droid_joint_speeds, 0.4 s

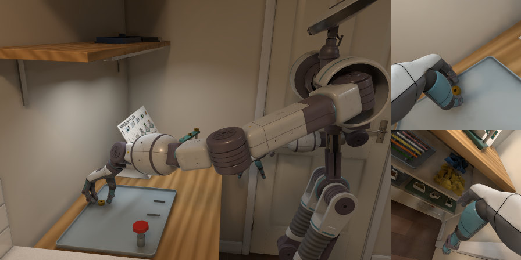R joints -40 20 15 132 13 -55 13, 232 -385 752, -9 -6 -99, 99 -14 -9, 119, tips 21 -14 152, 30 130 154, 6 130 155. L joints 78 30 -86 61 53 -45 42, 910 194 891, 1 0 -100, -100 5 -1, 40, tips 21 -28 153, 30 -88 154, 6 -88 154. Torso joints 564. Base. Camera 454 1233 1555, 7 -95 -31, -100 -8 3

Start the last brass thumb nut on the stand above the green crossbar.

[0.00, 0.00, 0.00, 0.00, 0.00, 0.00, 0.00, 0.00, 0.000, 0.000, 0.000, 0.000, 0.000, 0.000, 0.000, 0.000, 0.000, -0.01, -0.01, 0.00, -0.02, 0.00, 0.01, 0.00, 0.67, 0.000, 0.000, 0.000, 0.000, 0.000, 0.000, 0.000, 0.000, 0.000, 0.000, 0.000, 0.000, 0.000]
